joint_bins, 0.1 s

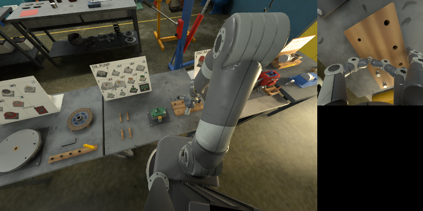R joints -7 25 -8 133 2 26 -8, 440 -2 35, 0 0 -100, 99 -11 0, 6, tips 0 -17 158, 30 106 171, 0 12 160, -30 106 171. Torso joints 759. Base. Head 8 60. Camera 7 166 791, 50 7 -87, 14 -99 0

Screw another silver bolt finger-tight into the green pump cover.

127 125 128 128 125 132 126 0 128 128 128 128 126 129 128 128 128 128 125 130 128 128 128 128 128 128
